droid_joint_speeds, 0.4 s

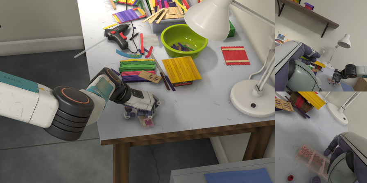R joints 52 51 -81 75 20 -55 96, 582 -421 2, 9 -7 -99, 74 -66 11, 26, tips 16 16 107, 16 79 105, 6 36 86, -8 31 78, -18 32 70. L joints 16 59 -48 116 -6 19 118, 393 64 221, -12 -96 -25, -92 20 -33, 93, tips 15 10 122, 21 -103 119, 4 -105 123, -13 -106 119, -28 -102 98. Torso joints 433. Camera -284 -943 1097, 60 38 -70, 57 -82 4

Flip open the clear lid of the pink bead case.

[0.01, 0.02, -0.01, 0.00, 0.01, 0.06, -0.07, 0.73, 0.001, 0.003, -0.002, 0.000, 0.000, 0.000, 0.000, 0.000, 0.000, 0.000, 0.000, 0.000, 0.000, 0.000, 0.000, 0.00, 0.00, 0.00, 0.00, 0.00, 0.00, 0.00, 0.00, 0.000, 0.000, 0.000, 0.000, 0.000, 0.000, 0.000, 0.000, 0.000, 0.000, 0.000, 0.000, 0.000, 0.000, 0.000, 0.000]
